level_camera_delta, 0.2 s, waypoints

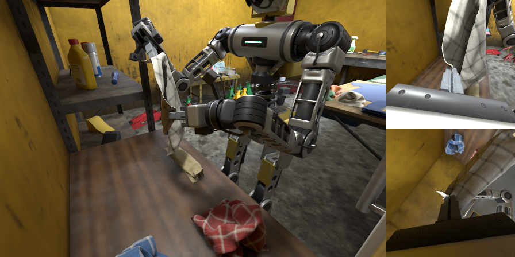R -115 63 567, 28 39 -88, 48 73 48, 3. L -53 196 453, -78 25 57, 63 26 74, 2. Base. Camera 1269, -1 46 89, 100 2 0

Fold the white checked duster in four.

R499505501501507493497 L502488493491489504501 B500500500
